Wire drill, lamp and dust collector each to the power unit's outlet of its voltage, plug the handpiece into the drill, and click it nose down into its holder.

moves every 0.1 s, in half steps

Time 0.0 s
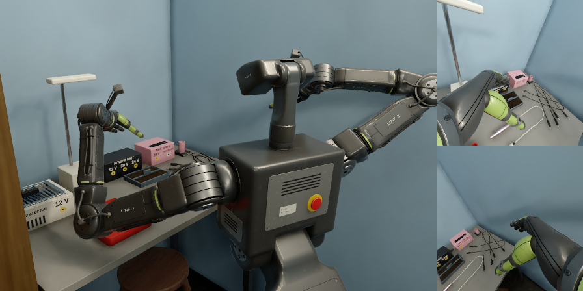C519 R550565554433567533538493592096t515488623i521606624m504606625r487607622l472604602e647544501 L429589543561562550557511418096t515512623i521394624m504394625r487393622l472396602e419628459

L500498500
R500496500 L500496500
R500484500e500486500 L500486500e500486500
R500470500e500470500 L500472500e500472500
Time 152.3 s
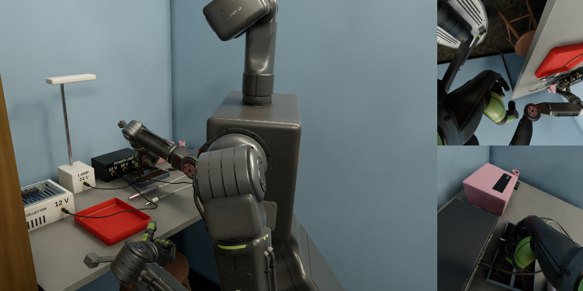C519 R426647592473595512569511571000t518535607i519554608m507545563r490543555l478542551e484614527 L461629451507480598485403481014t517473606i517433607m507456574r490459566l478461559e516634359

R506508492
R505506495
R503504495
hold
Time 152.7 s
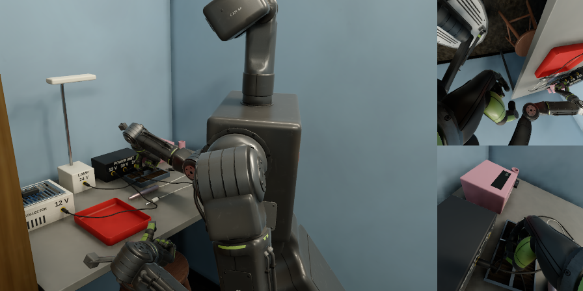C519 R427649591473595512569511571000t518535607i519554608m507545563r490543555l478542551e485615526 L461629451507480598485403481014t517473606i517433607m507456574r490459566l478461559e516634359

hold
hold
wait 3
R501494498
R501486498500504500500
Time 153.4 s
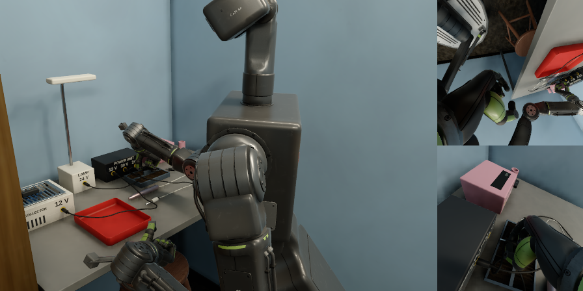C519 R427648591473596512570511571000t518535607i519554608m507545563r490543555l478542551e485615526 L461629451507480598485403481014t517473606i517433607m507456574r490459566l478461559e516634359

R502474500500510500500
R500464500500514500500
R497454503502518500500
R493450506502524500500
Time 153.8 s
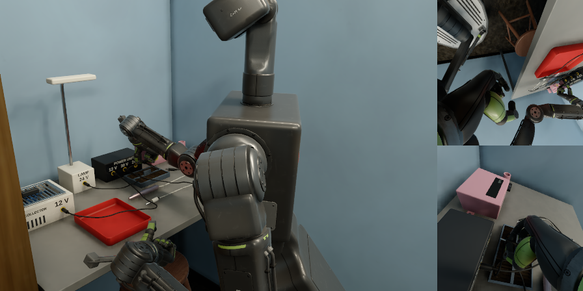C519 R426641592475596516578510562000t518535607i519554608m507545563r490543555l478542551e481611527 L461629451507480598485403481014t517473606i517433607m507456574r490459566l478461559e516635359

R490456509500530500500
R488466509500532500500
R487480507500530500500
R489490507500526500500
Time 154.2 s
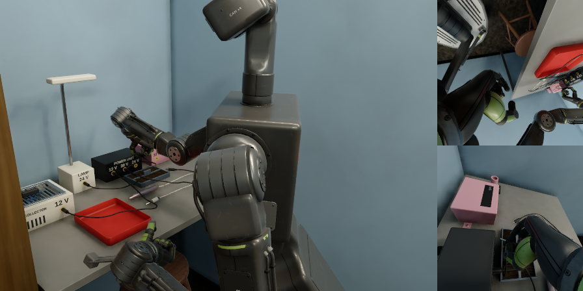C519 R424635595479596521590511543000t518535607i519554608m507545563r490543555l478542551e472601528 L461629451507480598485403481014t517473606i517433607m507456574r490459566l478461559e516634359

R491496504500520500500
R495498503500512500500
hold
hold
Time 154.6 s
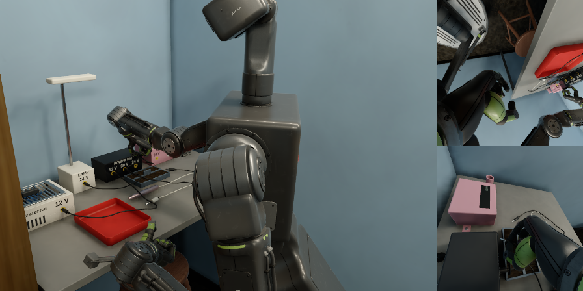C519 R422635596481596522593510536000t518535607i519554608m507545563r490543555l478542551e468595529 L461629451507480598485403481014t517473606i517433607m507456574r490459566l478461559e517634359

hold
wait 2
R501504498502502500500
R501514498502504500500
R501526498500506502500
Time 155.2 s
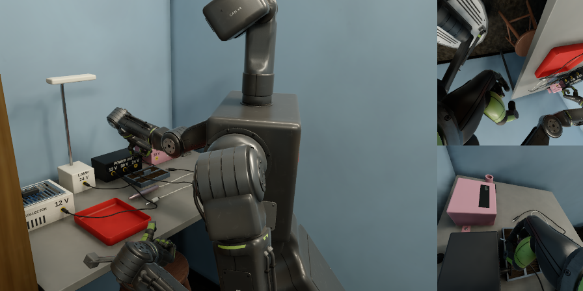C519 R422637596481596523593510535000t518535607i519554608m507545563r490543555l478542551e468595528 L461629451507480598485403481014t517473606i517433607m507456574r490459566l478461559e517634359

R501534498500506502500
R501538498500506500500
R500534498
R500526498500498500500
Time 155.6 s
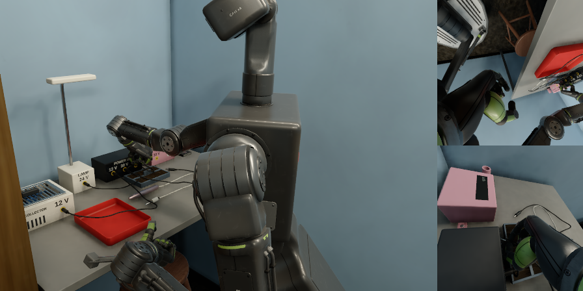C519 R422646596482595524595510531000t518535607i519554608m507545563r490543555l478542551e466593528 L461629451507480598485403481014t517473606i517433607m507456574r490459566l478461559e516634359

R501520496500492500500
R503512495500480500500
R505504497500470502500
R505502497500466502500
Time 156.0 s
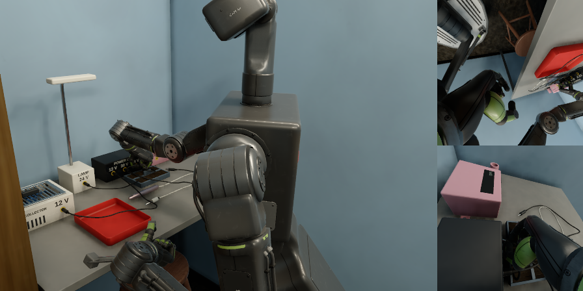C519 R422649595479595522591510541000t518535607i519554608m507545563r490543555l478542551e471601527 L461629451507480598485403481014t517473606i517433607m507456574r490459566l478461559e517634359

R503500497500466500500
R503500497500466500500
R503498497502466500500
R503498497500474500500
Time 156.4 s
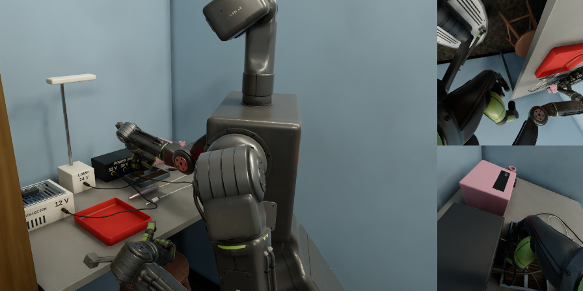C519 R423649595474595515577511563000t518535607i519554608m507545563r490543555l478542551e478609526 L461629451507480598485403481014t517473606i517433607m507456574r490459566l478461559e516634359

R501498498500482500500
R502498500e514506507
hold
hold
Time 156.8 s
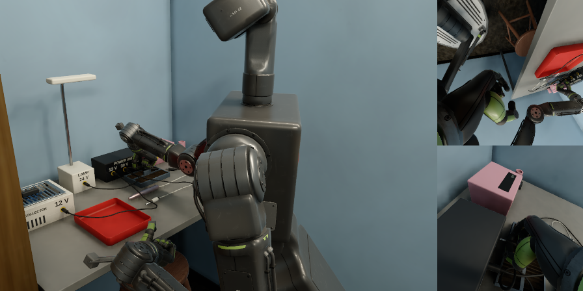C519 R423649595473596512570510571000t518535607i519554608m507545563r490543555l478542551e481611527 L461629451507480598485403481014t517473606i517433607m507456574r490459566l478461559e516635359

hold
hold
hold
hold
